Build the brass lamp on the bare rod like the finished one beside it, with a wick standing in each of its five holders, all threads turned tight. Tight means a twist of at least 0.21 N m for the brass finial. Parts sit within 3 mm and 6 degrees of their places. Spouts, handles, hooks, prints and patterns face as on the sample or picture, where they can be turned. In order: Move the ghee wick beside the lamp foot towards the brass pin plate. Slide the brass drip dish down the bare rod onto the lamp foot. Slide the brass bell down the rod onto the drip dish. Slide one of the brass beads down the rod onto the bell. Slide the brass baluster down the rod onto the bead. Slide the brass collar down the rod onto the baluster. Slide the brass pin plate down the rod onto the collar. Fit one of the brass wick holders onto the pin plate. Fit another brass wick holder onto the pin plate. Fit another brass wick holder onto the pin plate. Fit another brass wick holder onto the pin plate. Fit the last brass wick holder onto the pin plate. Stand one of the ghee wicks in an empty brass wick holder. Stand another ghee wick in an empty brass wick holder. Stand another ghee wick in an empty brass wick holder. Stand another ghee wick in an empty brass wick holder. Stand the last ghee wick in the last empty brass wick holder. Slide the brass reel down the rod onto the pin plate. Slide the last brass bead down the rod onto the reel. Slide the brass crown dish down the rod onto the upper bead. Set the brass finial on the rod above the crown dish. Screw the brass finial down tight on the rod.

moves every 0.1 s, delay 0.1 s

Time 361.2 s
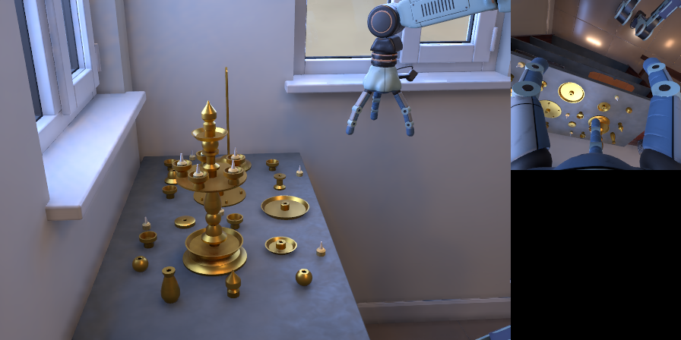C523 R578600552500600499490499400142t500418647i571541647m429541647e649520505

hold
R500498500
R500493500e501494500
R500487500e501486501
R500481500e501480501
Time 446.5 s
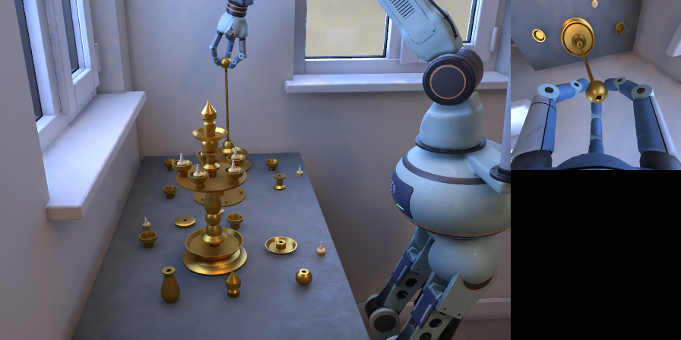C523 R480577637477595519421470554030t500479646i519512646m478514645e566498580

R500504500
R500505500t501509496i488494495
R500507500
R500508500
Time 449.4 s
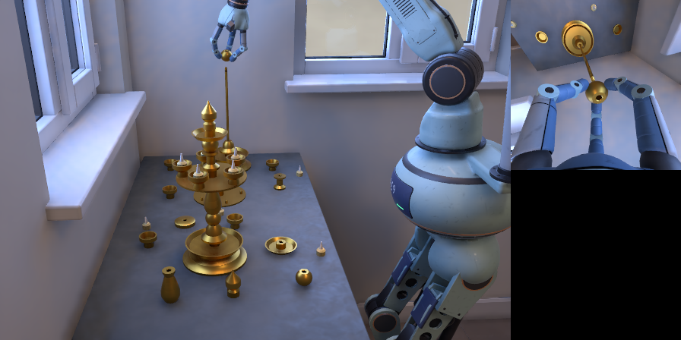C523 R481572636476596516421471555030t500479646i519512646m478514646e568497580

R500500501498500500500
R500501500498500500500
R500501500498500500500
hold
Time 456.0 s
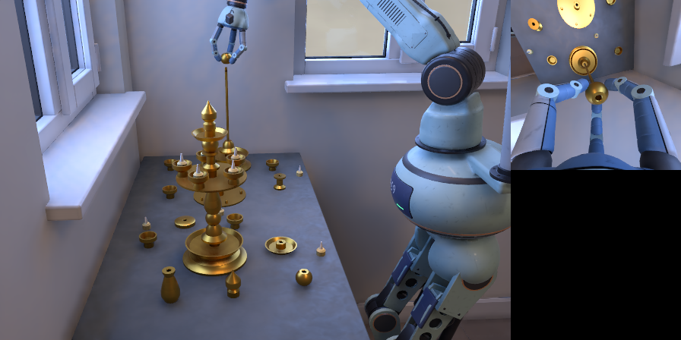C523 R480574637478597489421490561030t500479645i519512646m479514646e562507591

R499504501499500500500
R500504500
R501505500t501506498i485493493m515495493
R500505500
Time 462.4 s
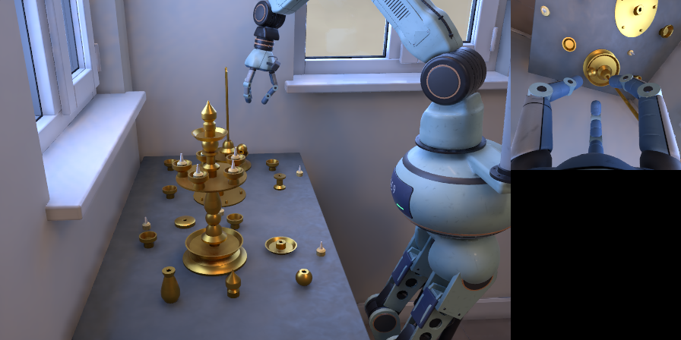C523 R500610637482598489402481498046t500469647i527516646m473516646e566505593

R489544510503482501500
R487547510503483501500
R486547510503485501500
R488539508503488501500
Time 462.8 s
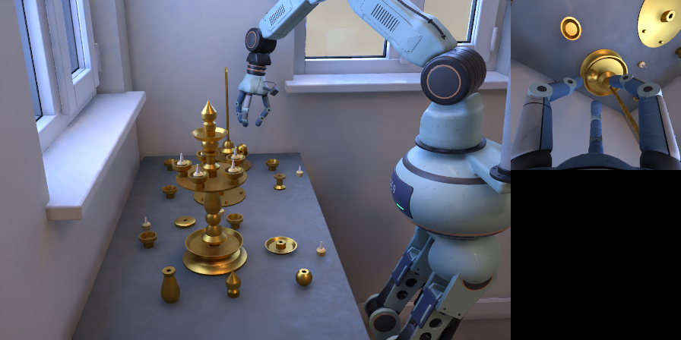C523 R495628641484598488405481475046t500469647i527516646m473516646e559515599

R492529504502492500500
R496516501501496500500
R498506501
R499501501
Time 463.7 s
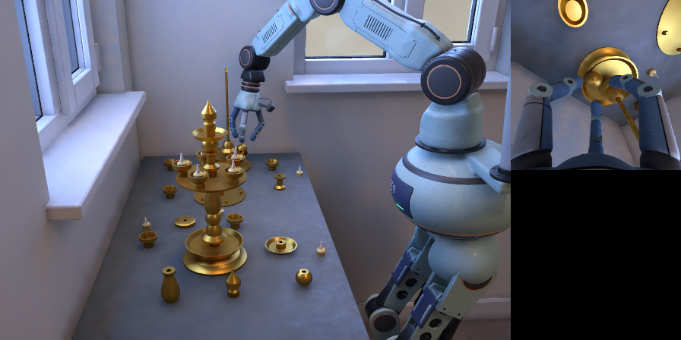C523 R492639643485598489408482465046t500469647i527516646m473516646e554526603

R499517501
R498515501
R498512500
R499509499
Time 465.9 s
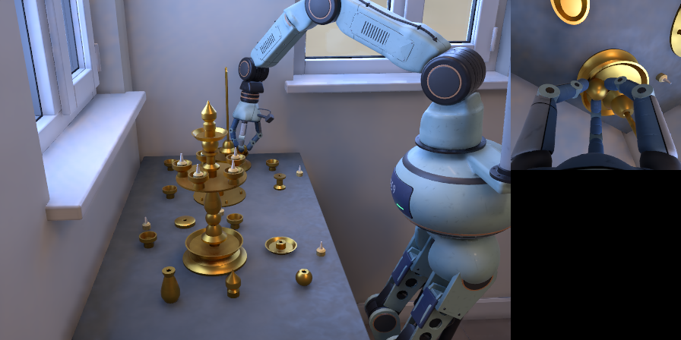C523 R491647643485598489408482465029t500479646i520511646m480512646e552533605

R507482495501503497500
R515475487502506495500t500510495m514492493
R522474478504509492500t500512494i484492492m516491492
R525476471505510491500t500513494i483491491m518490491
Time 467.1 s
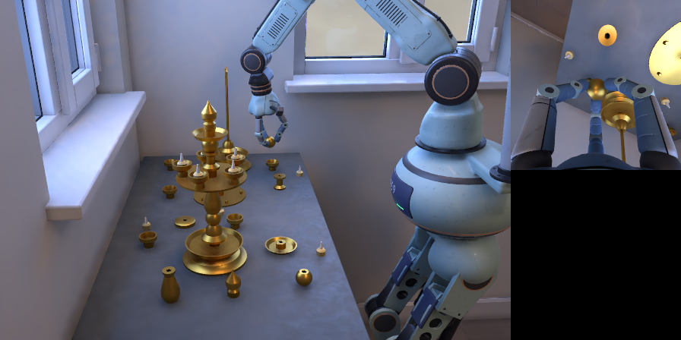C523 R514630608519597511402518509028t500479646i520511646m479512646e555506575

R503505460509512492500
R502508460510512492500
R500511459510511492500
R498515458510511493500
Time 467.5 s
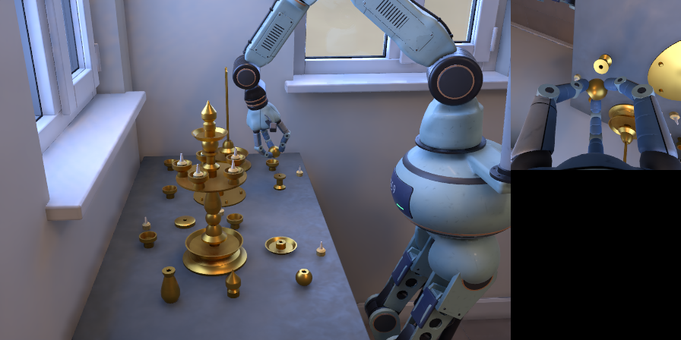C523 R516633593532593519407526527028t500479646i520511646m479512646e550509567

R498520459510511493500i482491491m520490490
R498527462510511494500
R498532466510509495500
R499531477508507496500
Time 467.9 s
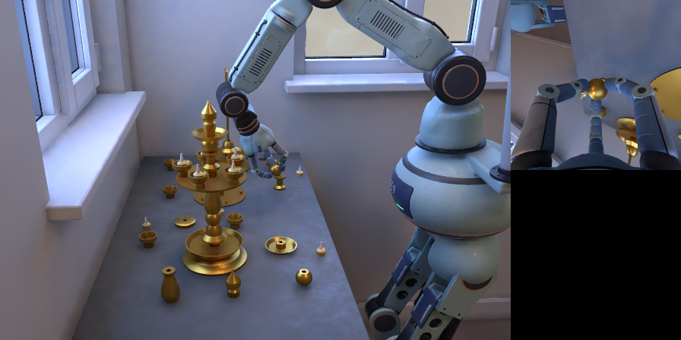C523 R515643574547584528417530548028t500480646i520512646m480512646e538524553

R499525488505505497500
R500516495
R500506499
R500501500500500501500
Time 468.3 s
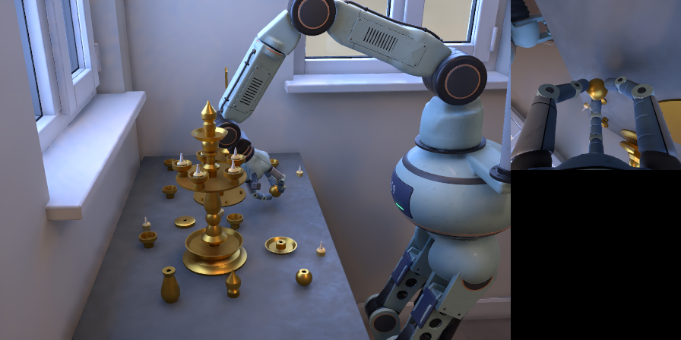C523 R515652569552580531422530555028t500480646i520512646m480512646e534532550

hold
hold
Rt500513495i481491491
hold
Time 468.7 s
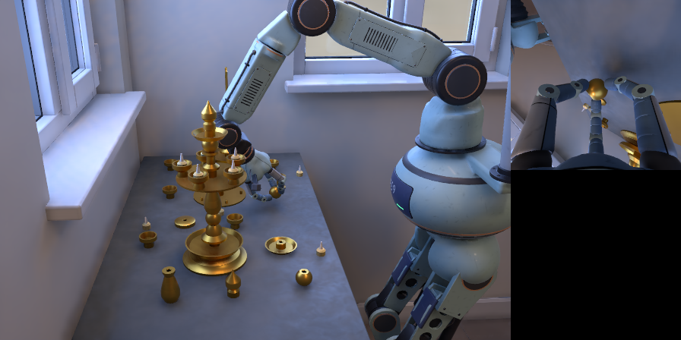C523 R515652569551580531421529555028t500480646i520512646m480512646e534532550

hold
hold
R500502500501500499500
R500504500
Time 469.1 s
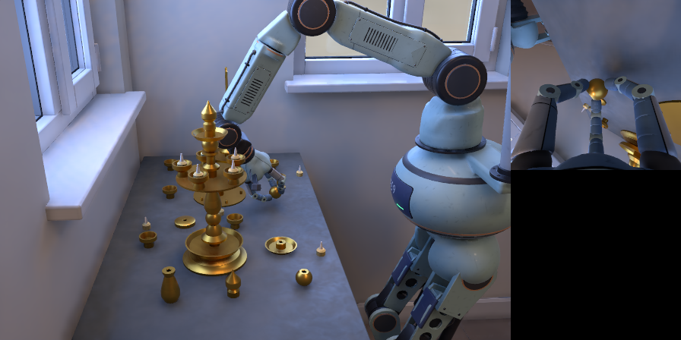C523 R515653569552580531422529555028t500480646i520512646m480512646e534533550

R499504500501500499500
R499504500500500498500
R500505500500500498500i480491490
R500505500501500499500
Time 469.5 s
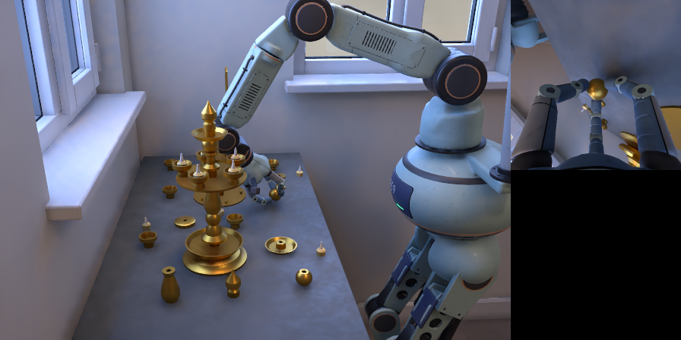C523 R515655569553579531422531555028t500480646i520512646m480512646e533535550

R500504500
R500504500
R500504500
R500503500
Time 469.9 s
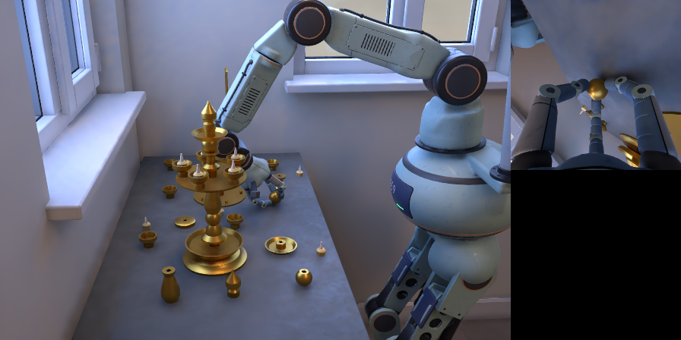C523 R515657569554578532422531555028t500480646i520512646m480512646e532538550

hold
R500500500
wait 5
R500499500t500509496i486494493m514493493
Rt500503499i496498499m504498499
R500498500t500499500i501501500m499501500
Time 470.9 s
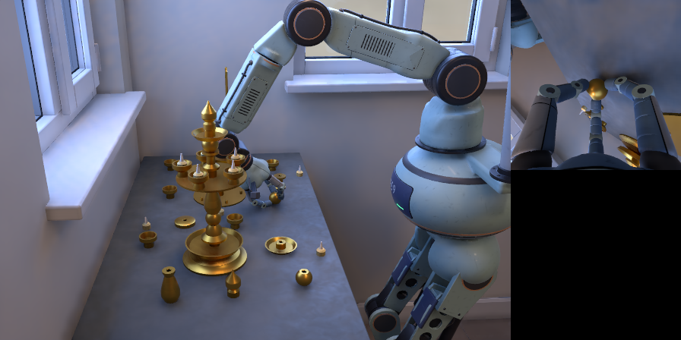C523 R515657569554578532422531555029t500480646i520513646m479513646e532538550

R500497500t500496500i503501500m497501500
R499497499t500493500i504502500m496502500
R499498499t500488500i509505500m491505500
R499498499i507503500m494503500
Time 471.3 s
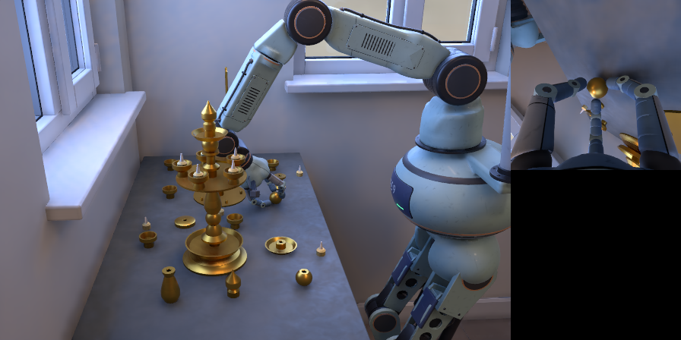C523 R514656569554578532422531555038t500474646i523514646m476514647e532537550

R498497499
R497495499
R497493498
R496490497
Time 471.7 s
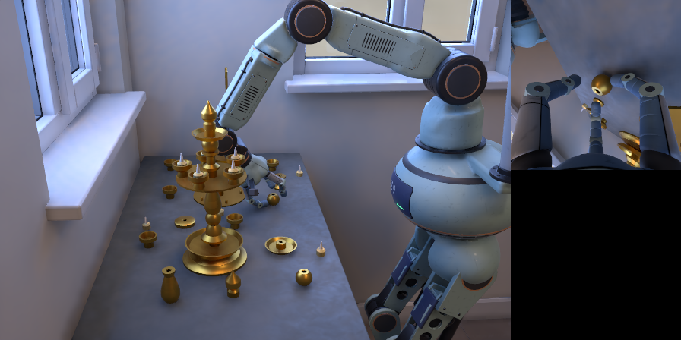C523 R514654568554578532422531555051t500466646i529517646m471517647e532536550

R495488497
R495486497
R495485497
R495488498
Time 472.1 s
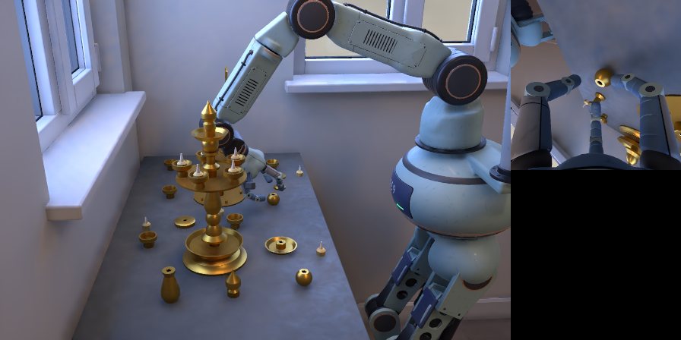C523 R511648567554578532422531555051t500466646i529517646m471517647e534533549

R496492499
hold
R500499499
hold
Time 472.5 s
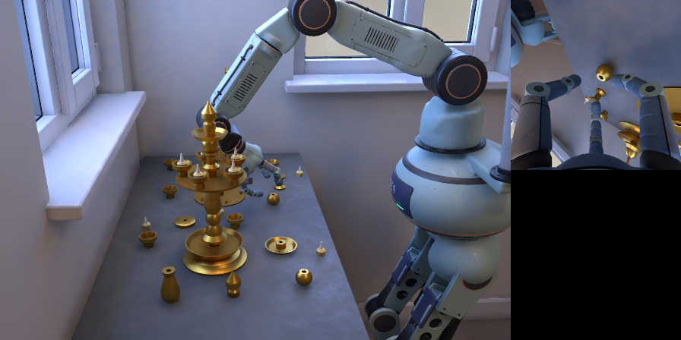C523 R510646566554578532422531555051t500466646i529517646m471517647e534532549

R500500500
R500499500
R497491498498499502500
R494480496497498505500
R492467494495496508500
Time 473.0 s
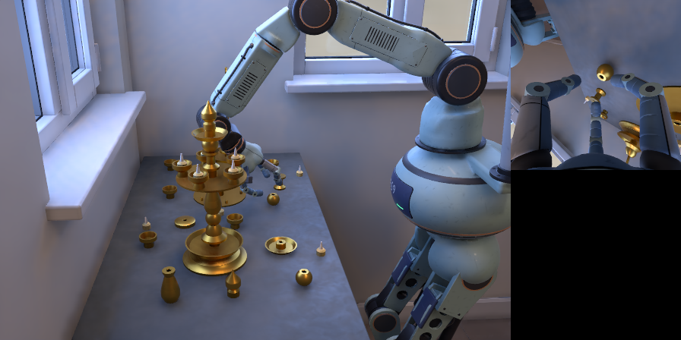C523 R510644566553579532422531554051t500466646i529517646m471517647e535530549

R492459493492494511500t500504500i497498500m503498500
R496457495491493514500i495497499m505497499
R503459498492493514500i497498500m503499500
R513465501492493514500t500504499i494497498m506496498
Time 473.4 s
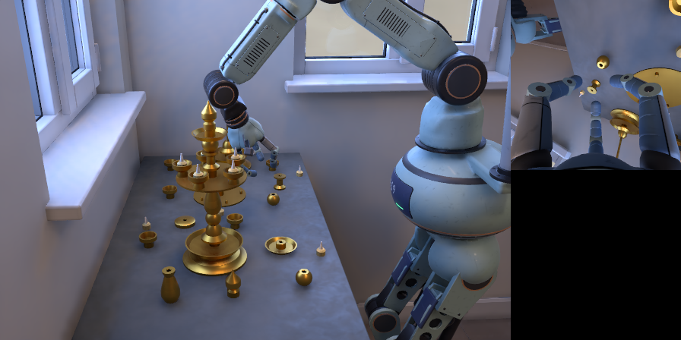C523 R506628563536589527413522545046t500469646i527515646m473515646e546512549

R522473505492492515500t500501500i500500501m501500500
R529488510492492515500t500499501i501501501m499501501
R531504513493492514500t500498501
R523517511494492513500
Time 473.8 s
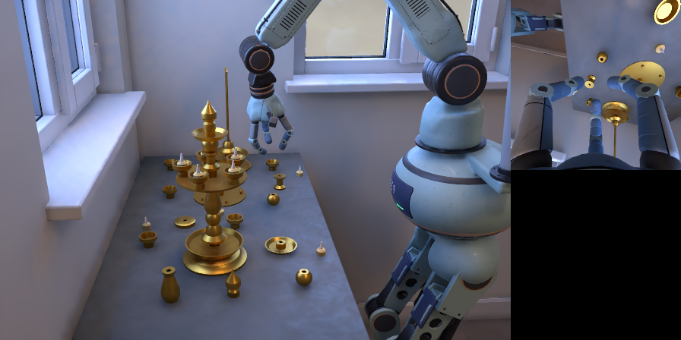C523 R514617565512598518406506532041t500471646i525514646m476514646e566493552

R514525508495493512500m499500500
R505527505494494511500
R498528503493495511500
R492535502496495512500
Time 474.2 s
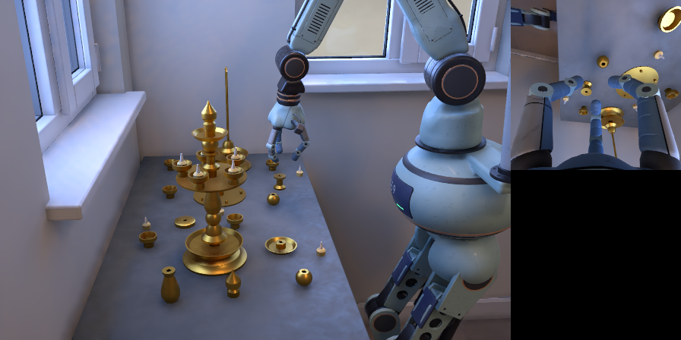C523 R520628569490599509403488522043t500470647i526515647m474515647e568492558

R488542500499494512500
R488539498500496508500
R492532499500498504500
R496518500
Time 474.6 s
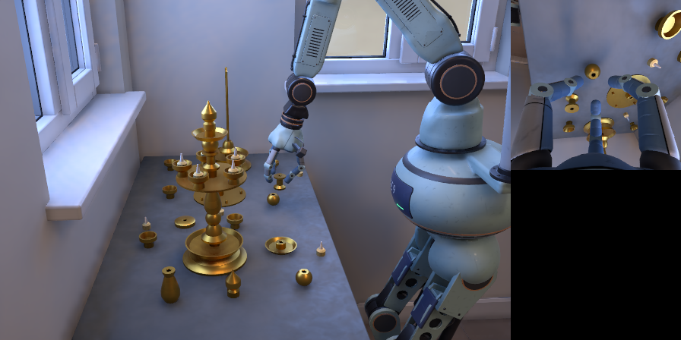C523 R516643569477597505404476516043t500470647i526515647m474515647e558500560

R499507499500500501500
hold
hold
hold
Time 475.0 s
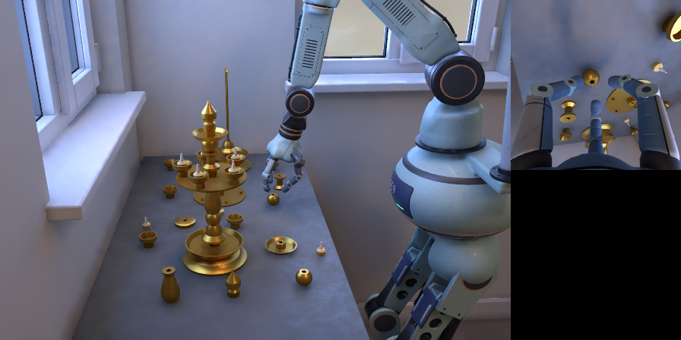C523 R515648569475597505405474515043t500470647i526515647m474515647e554504561

R500507502
R499515503
R499519502
R500519501
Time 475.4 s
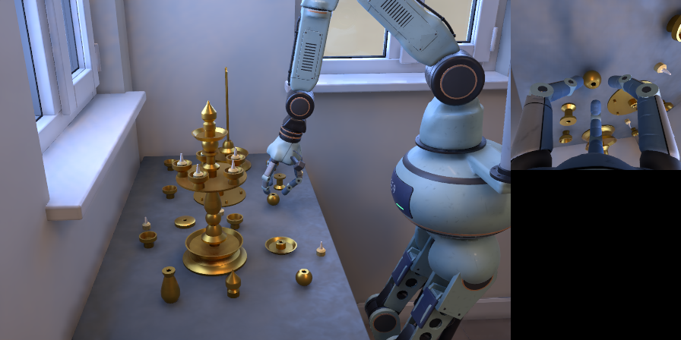C523 R515652570475597505405474515043t500470647i526515647m474515647e550508562

R501516500
R500512500
R500506500
hold
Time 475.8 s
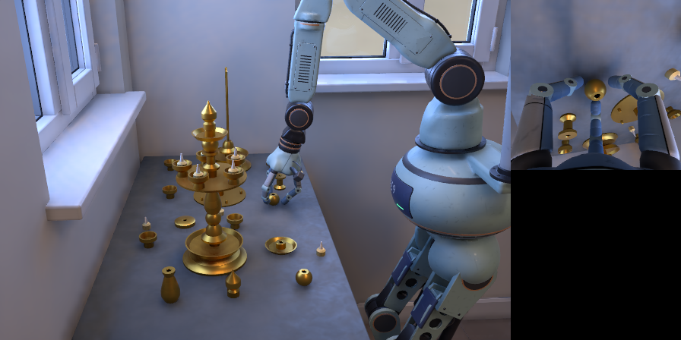C523 R515658570475597505405475515043t500470647i526515647m474515647e546512562

Rt500504500i496497500m505497500
hold
Rt500504500i495497500
Rt500504501i495497500m500500499
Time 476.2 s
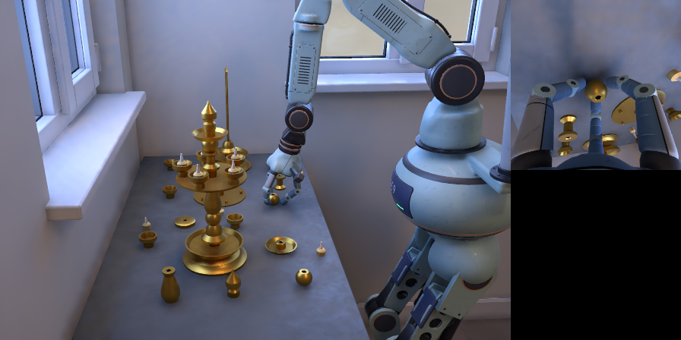C523 R515658570475597505405475515034t500475646i522512647m478513647e546513563

Rt500504501i495497500m499501500
Rt500502499i496498498m505497498
Rt500506497i490494495m513492495
Rt500509495i487492493m518490493
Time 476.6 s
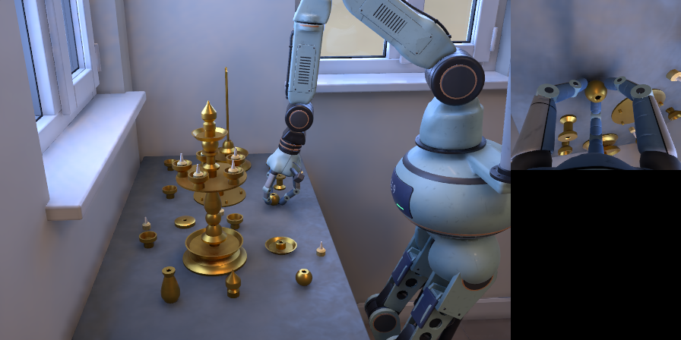C523 R515658570475597505405475515032t500477647i520512647m478513646e546513562

Rt500508497i489495495m513493495
Rt500508497m512493495
Rm512492495
Rt500509496i488495494m512492494
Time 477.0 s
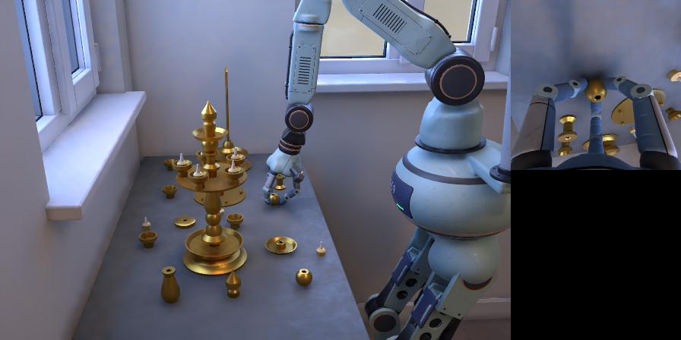C523 R515658570475597505405474515030t500477646i520510646m479512646e546513562

Rm513492494
Ri487495494
R500499500t500510496m514491494
R500493502
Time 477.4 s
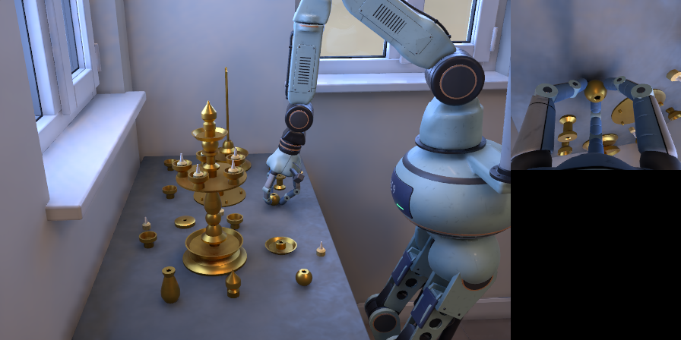C523 R515658570475597505405474515030t500477646i519510646m479512646e546513562

R499483504500501500500m515491493
R497473511501502500500i487494494
R495464520501503500500t500511495i486494493m516490492
R493459529502505499500t500512495i485493493m517490492
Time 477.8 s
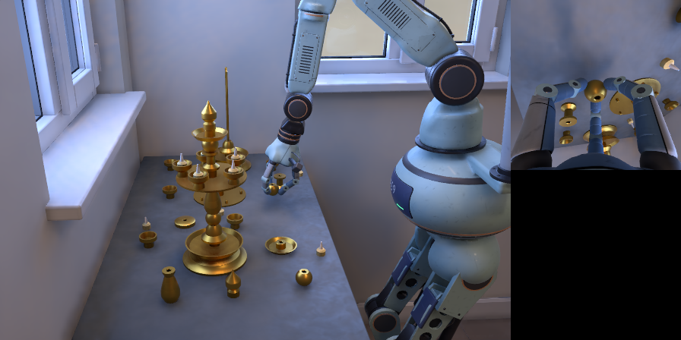C523 R513647575475597507405474518030t500477646i519511646m479512646e554504564

R493460535502506499500
R491460539501506499500
R491462540500506500500
R491464540500506500500
